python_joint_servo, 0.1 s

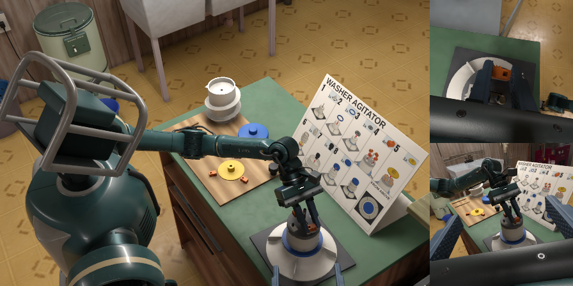R joints 9 40 25 111 -61 80 -53, 415 -276 337, 36 93 -6, 93 -36 11, 110. L joints 55 10 -49 80 -111 75 -31, 529 -74 167, 10 -66 -74, -99 -15 0, 23. Torso joints 454. Base. Camera 164 -701 1202, 15 69 -71, 95 -29 -8
right.servo_j([0.162, 0.702, 0.431, 1.939, -1.065, 1.399, -0.932])
right.gripper.move(0.110)
left.servo_j([0.963, 0.175, -0.849, 1.400, -1.934, 1.314, -0.548])
left.gripper.move(0.023)
torso.move(0.454)
base.move(0.000, 0.000, 0.000)

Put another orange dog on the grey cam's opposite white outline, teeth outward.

left.servo_j([0.951, 0.176, -0.855, 1.395, -1.939, 1.303, -0.557])
left.gripper.move(0.020)
